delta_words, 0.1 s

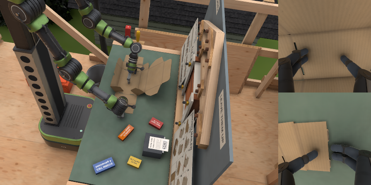R -15 1450 928, 2 98 19, -15 19 -97, 30, tips 0 -24 129, 12 22 130, -12 23 130. L 37 1435 1207, 1 100 0, -33 1 -95, 84, tips 0 51 145, 12 -50 146, -12 -51 146. Base. Camera 1472, 5 80 60, 100 -6 0

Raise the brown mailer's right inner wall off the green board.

R right 2 down 2 away 9 tipaway 1 open 1t500499500i500500501m500500500 L left 3 down 10 away 2 tipleft 1 open 1t500501500i500500501m500501500 B500500500
